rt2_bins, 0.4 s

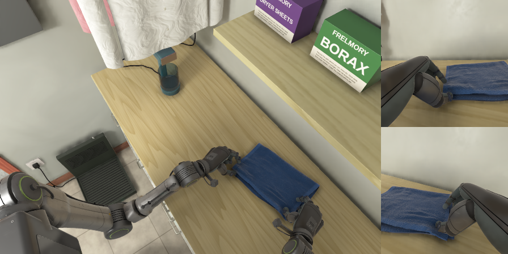R 821 -37 28, 18 51 -84, 96 9 26, 25, tips 19 25 148, 18 85 149, 8 51 88, -12 48 79, -26 47 71. L 726 201 26, 52 -29 -80, -79 -52 -32, 17, tips 19 -30 148, 18 -80 149, 8 -52 88, -12 -48 79, -26 -47 70. Camera 384 -138 1048, 23 49 -84, 87 -49 -5

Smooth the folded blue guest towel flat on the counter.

0 132 120 128 128 128 128 199 127 128 128 128 128 128 128 128 128 128 128 128 128 128 128 128 128 128 128 128 128 215 128 128 128 128 128 128 128 128 128 128 128 128 128 128 128
